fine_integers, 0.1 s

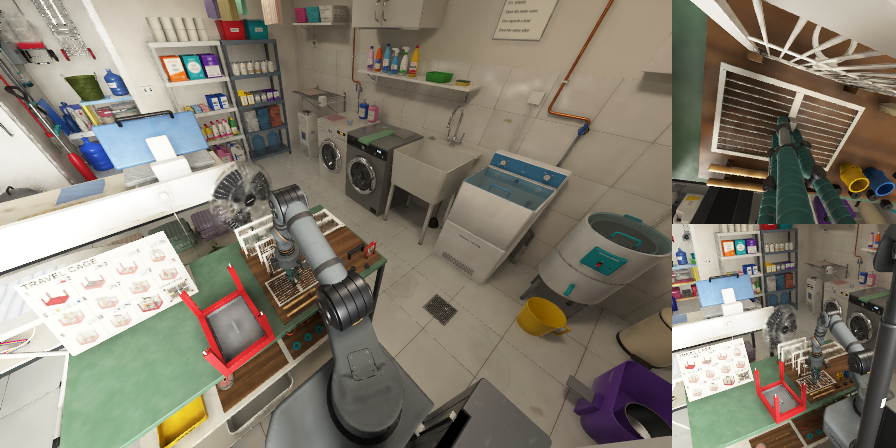R 593 -101 28, 0 0 -100, 86 -51 0, 20. Base. Camera 6 117 889, 59 -47 -66, -62 -78 0
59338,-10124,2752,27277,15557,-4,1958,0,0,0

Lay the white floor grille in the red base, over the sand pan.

59340,-10118,3160,27290,15567,18,0,1,-5,0
